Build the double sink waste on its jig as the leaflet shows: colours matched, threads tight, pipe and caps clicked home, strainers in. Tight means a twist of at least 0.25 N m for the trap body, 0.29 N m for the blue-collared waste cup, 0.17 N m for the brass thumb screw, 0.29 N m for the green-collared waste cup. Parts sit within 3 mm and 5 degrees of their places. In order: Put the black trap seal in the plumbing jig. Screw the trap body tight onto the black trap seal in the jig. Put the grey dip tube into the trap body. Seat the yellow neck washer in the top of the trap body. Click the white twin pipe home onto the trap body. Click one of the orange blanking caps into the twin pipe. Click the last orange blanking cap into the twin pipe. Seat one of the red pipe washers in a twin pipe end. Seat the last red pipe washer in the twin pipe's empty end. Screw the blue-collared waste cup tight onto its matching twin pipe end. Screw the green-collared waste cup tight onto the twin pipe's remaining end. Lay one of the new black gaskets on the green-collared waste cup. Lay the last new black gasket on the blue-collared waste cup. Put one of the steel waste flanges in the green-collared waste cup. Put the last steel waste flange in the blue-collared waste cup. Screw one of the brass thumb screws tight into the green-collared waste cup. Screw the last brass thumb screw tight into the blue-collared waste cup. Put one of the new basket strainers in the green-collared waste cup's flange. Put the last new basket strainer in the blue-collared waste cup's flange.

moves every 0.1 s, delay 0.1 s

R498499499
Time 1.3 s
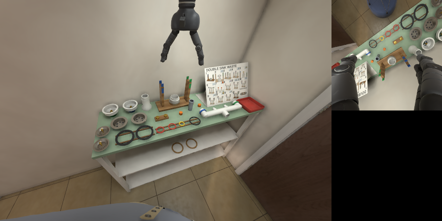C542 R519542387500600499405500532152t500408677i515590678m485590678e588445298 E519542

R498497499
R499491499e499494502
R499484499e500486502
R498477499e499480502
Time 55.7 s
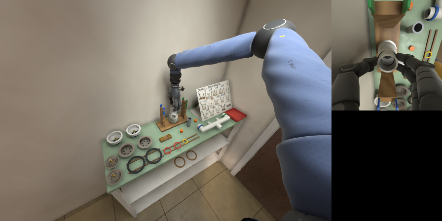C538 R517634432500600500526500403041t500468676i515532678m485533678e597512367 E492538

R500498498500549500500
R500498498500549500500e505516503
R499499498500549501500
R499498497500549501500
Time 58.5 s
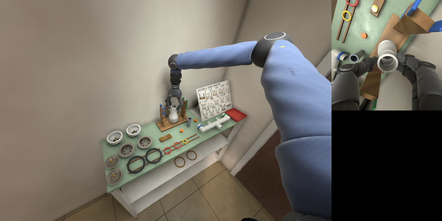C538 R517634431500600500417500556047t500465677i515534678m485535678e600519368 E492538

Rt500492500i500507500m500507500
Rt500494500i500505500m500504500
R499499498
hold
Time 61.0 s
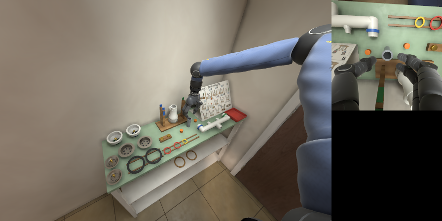C538 R550643420500600500412500453054t500461677i515538678m485538678e626513354 E492538

hold
hold
hold
hold
R499513499500499500500
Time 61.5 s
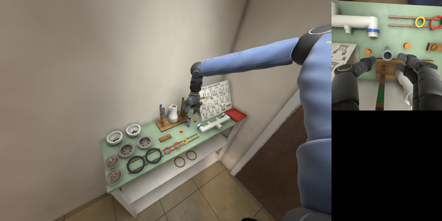C538 R550643420500600500412500453054t500461677i515538678m485538678e626513354 E492538

R499526499e504529507
R500527499e504531507
R500519499
R499509498
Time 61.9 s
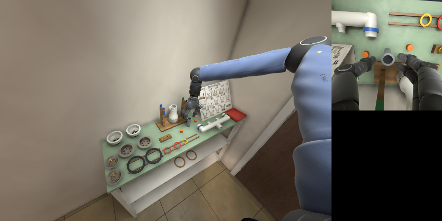C538 R550653420500600500412500452054t500461677i515538678m485538678e627522356 E492538

hold
hold
R499498499
hold
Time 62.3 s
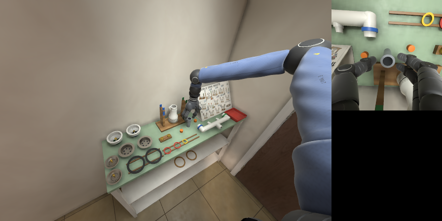C538 R550654420500600500412500452054t500461677i515538678m485538678e627523356 E492538

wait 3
Rt500505500i500495500m500495500
hold
Rt500505500i500495500m500495500
Rt500505500i500495500m500494500
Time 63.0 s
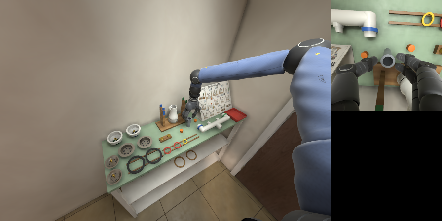C538 R550654420500600500412500452045t500466677i515533678m485533678e627523356 E492538

Rt500505500i500495500m500495500
R499498499t500505500i500495500m500495500
Rt500505500i500495500m500495500
Rt500505500i500495500m500495500
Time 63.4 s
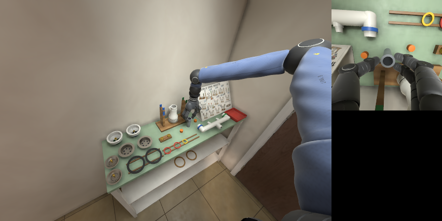C538 R550654420500600500412500452033t500471677i515528678m485528678e627523356 E492538

Rt500502500i500495500m500494500
R499497499t500503499i500498499m500498499
R499488499t500508497i500495498m500494498
R499477499t500514495i500492497m500491497
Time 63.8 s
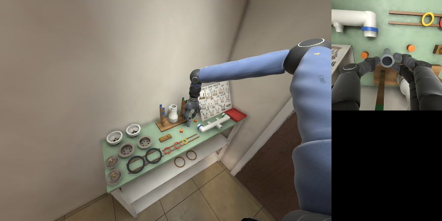C538 R550652420500600500412500452031t500472677i515526678m485526678e627522356 E492538

R495464500t500514495i500490497m500490497
R490454501t500514496m500489497e492478498
R484443505t500513496e487470498
R480438507
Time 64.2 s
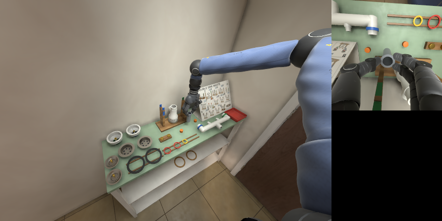C538 R546634421499600500412500452029t500474676i515526678m485526678e625512354 E492538

R477441509i500489497
R476448509e475474503
R476458509e469468502
R475466509e468470502
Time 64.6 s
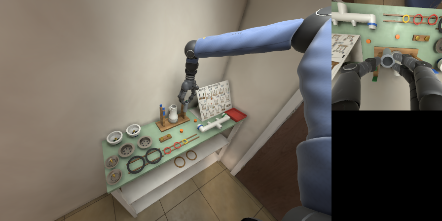C538 R537611426500600500412500453029t500474676i515526678m485525678e615499354 E492538

R474474509
R474482509
R471491510
R469497511
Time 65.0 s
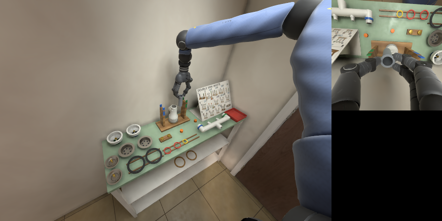C538 R526604430500600500412500453029t500474676i515526678m485525678e604493357 E492538

R471501510
R475502507e476503510
R486501503
hold
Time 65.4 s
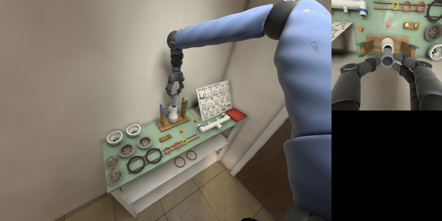C538 R516605434500600500412500452029t500474676i515526678m485525678e594494360 E492538

hold
hold
hold
hold
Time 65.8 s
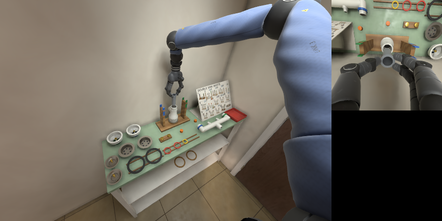C538 R516605434500600500412500452029t500474676i515526678m485525678e594494360 E492538

hold
hold
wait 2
R501503495
R502509492
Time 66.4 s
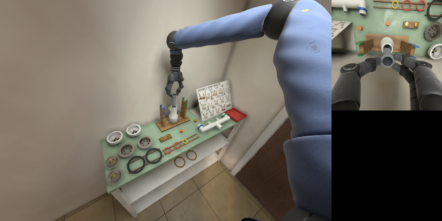C538 R516605434500600500412500452029t500474676i515526678m485525678e595494360 E492538

R502516494501499501500
R500521497
R499525498
R498526499
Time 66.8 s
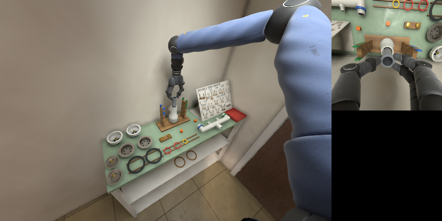C538 R517613432499600501412499452029t500474676i515526678m485525678e597500362 E492538

R499526499e499516507
R499525498e499515506
R499520498e501514505
R500515498e500512505
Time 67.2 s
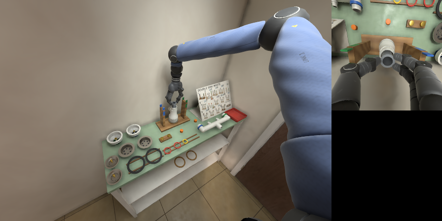C538 R517625432499600501412499452029t500474676i515526678m485525678e597505364 E492538

R499507499
R499501499
hold
hold
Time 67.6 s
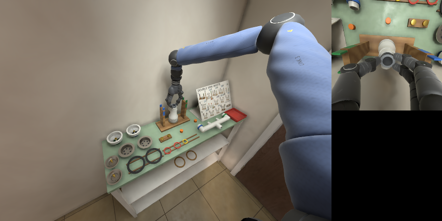C538 R517628432499600501412499452029t500474676i515525678m485525678e598506364 E492538

Rt500506498i500495498m500494498
Rt500501500i500500501m500499500
Rt500499500i500502500m500502500
Rt500498500i500503500m500503500
Rt500497499i500505500m500504500
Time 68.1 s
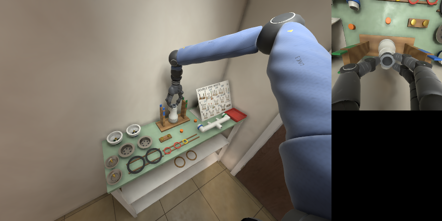C538 R517628432499600501412499452032t500472677i515526678m485526678e598506364 E492538

Rt500494499i500508500m500508500
Rt500494500i500509501m500509501
Ri500506500m500507500
Ri500501500m500502500
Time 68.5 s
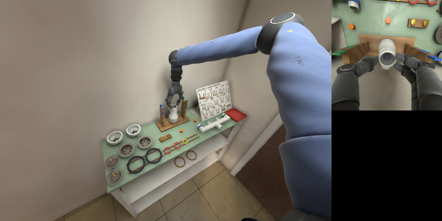C538 R517628432499600501412499452045t500466676i515534678m485534678e598506364 E492538

Ri500499500m500499500
hold
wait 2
R499490498t500504500i500495500m500495500
R500483496
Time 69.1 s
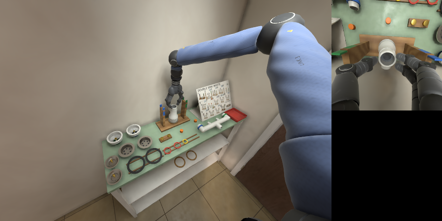C538 R517628432499600501412499452046t500465676i515534678m485533678e598506364 E492538

R503480488t500504500m500495500
R506483479t500504500i500495500m500495500
R508490473t500504500m500495500
R509498471t500504500i500496500e518498492
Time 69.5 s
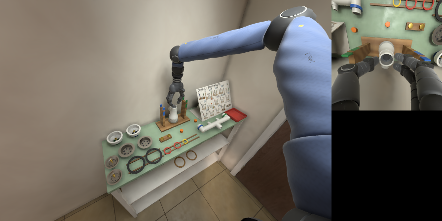C538 R519621426499600501412499452035t500470676i515528678m485527678e604502360 E492538

R509506469499501500500t500506499i500496499m500495499
R509513467t500502500i500499500m500499500
R511521465t500505499i500496499m500496499
R512527463499500499500t500499501i500500501m500501501e520514496
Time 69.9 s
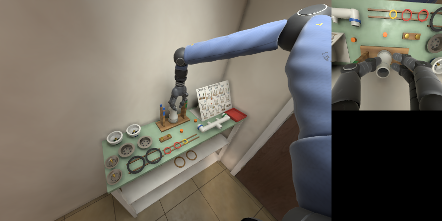C538 R524625413499600501412499452026t500475676i515524677m485523678e614504357 E492538

R513534460e519517497
R512538458e522521497
R513542457i500501500m500501500e521525498
R514543458e518528499
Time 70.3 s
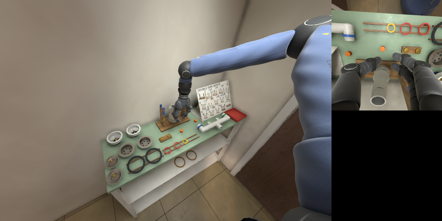C538 R529641396500600501412500452027t500475677i515524678m485524679e622512356 E492538

R512539462e516526499
R510533466e515523498
R507525474e510518499
R505516481
